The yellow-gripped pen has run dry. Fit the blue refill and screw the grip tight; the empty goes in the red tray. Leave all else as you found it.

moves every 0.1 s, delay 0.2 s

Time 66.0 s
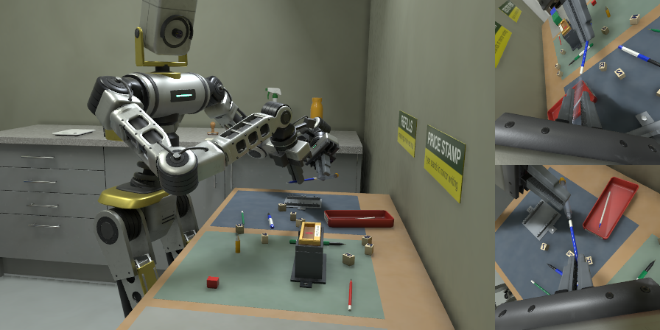C511 R536570554531586541570508429004e465550492 L556572574497554416447570547013e509563670

R504500504
R503500503
hold
hold
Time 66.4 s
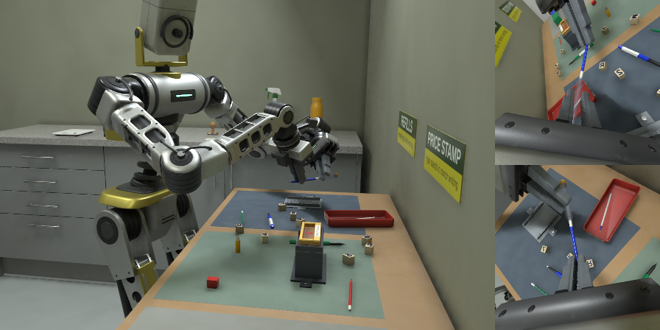C511 R537571555531586541570508429004e466550493 L556572574497554416447570547013e509563670

hold
R502500502
R504500504
R508501507
R511501510
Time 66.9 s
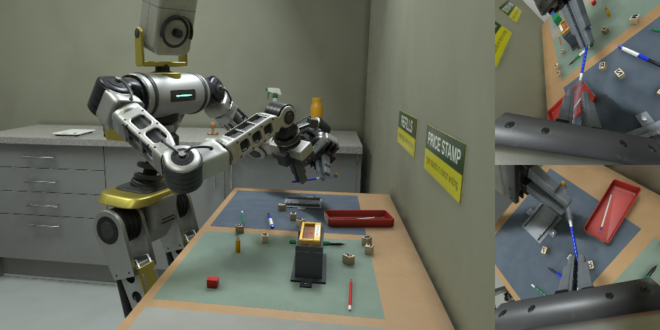C511 R538571556531586541570509429004e467550494 L556572574497554416447570547013e509563670

R514501514
R516501515
R515501514
R513501512
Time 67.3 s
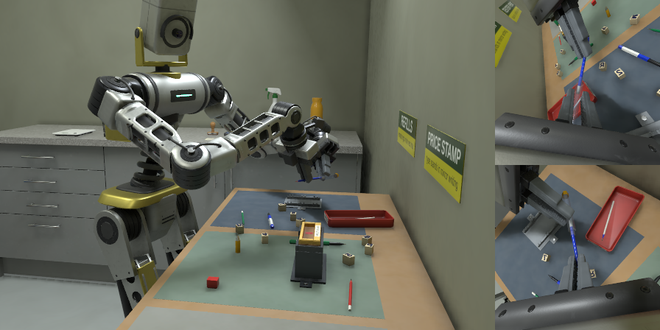C511 R544571562531586541570509429004e472548500 L556572574497554416447570547013e509563670

R509501508
R505501505500500500520
hold
hold
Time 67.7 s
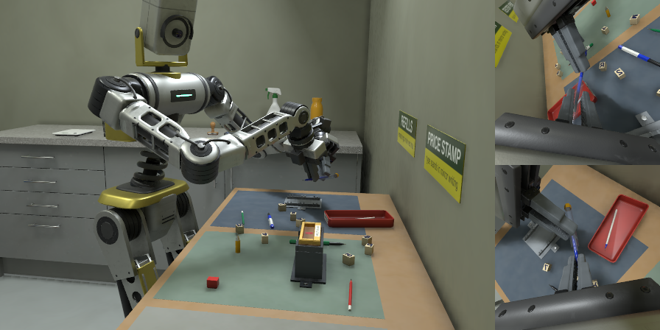C511 R548572566531586541570509429024e475547504 L556572574497554416447570547013e509563670

hold
hold
hold
R499496499
R497492496
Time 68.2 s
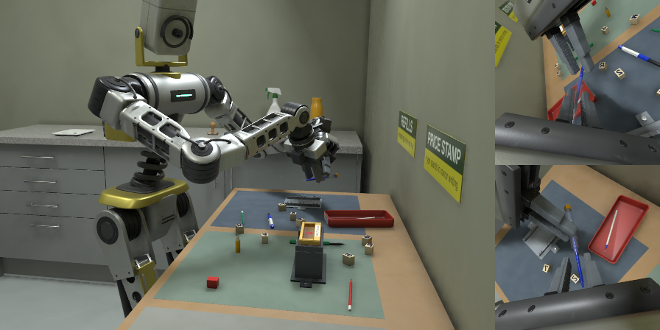C511 R548572566531586541570509429024e475547504 L556572574497554416447570547013e509563670

R493485491
R488481485499500501512
R481480478497500503500
R474484471495500504500
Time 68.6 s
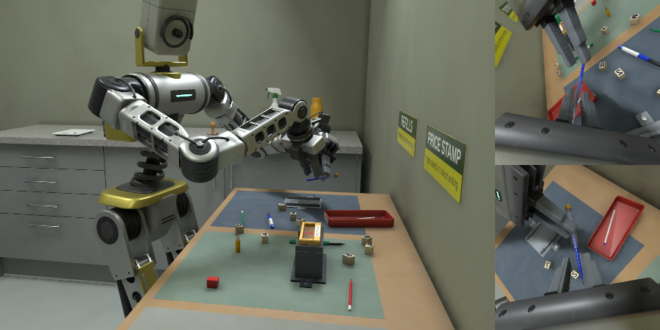C511 R545566562531586540570508429036e474545500 L556572574497554416447570547013e509563670

R469491464493500506500e485496477 L499499499500499502500
R464499460492500507500 L498498497499499504500
R463505459491499507500 L496497494498498507500
R462510459491499508500 L494495492498498511500
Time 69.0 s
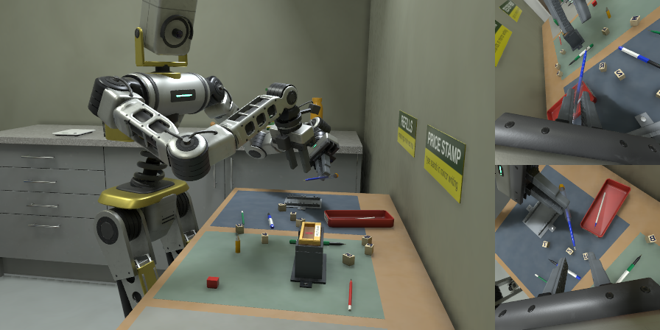C511 R533562547525592532569506428036e468543490 L555571573496553415444569546013e509563669

R463515459491500508500e473494474 L493493490498497514500
R464518460491500508500e470491473 L492493489497497516500
R464521461491500507500 L491493488496496516500
R465524462492500507500 L491492488496496516500
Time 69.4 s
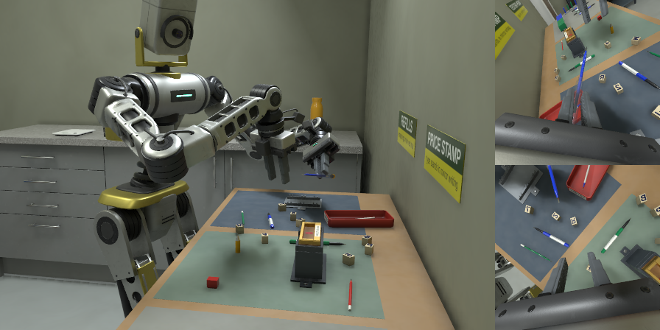C511 R517567529515597519569504427036e456540478 L553569569490548413430558541013e510565666

R467528463492500507500 L492492488496497517500
R469529465492500507500 L493492489496497517500
R472528469493500506500 L492492489496496516500
R477524474495500504500 L492492489495496515500
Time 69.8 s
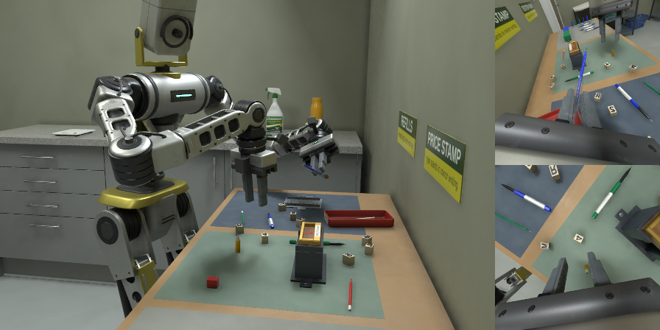C511 R503579513505600507568501427036e442541470 L549566564484539410415541533013e510567662

R484518482496500503500 L492493489495497514500
R490511489497500502500 L494494491496497513500
R495505495 L496496494498498509500
L498497496499499505500
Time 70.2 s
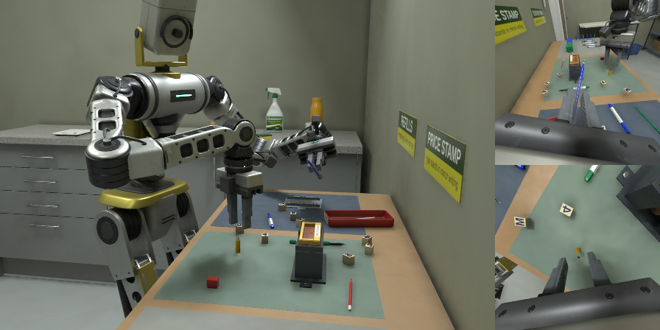C511 R496587504501600500568500427036e434541468 L546563559481529406407524526013e508569660

hold
L500500500500500501500
hold
hold
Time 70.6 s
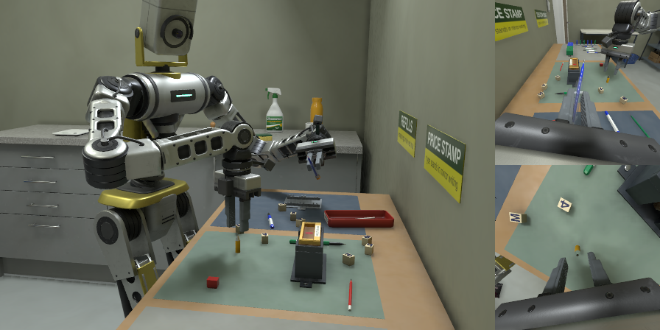C511 R495587504501600500568500427036e433541468 L546562558481527406405520525013e508570659

R501503500500500500490
R501506500
R500511500
R500515501
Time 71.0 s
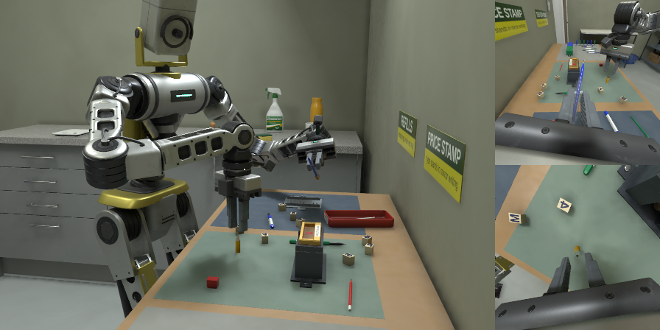C511 R496588504501600500568500427026e433542468 L546562559481527406405520525013e508570659

R500518501
R501519500
R501517500
R500515500
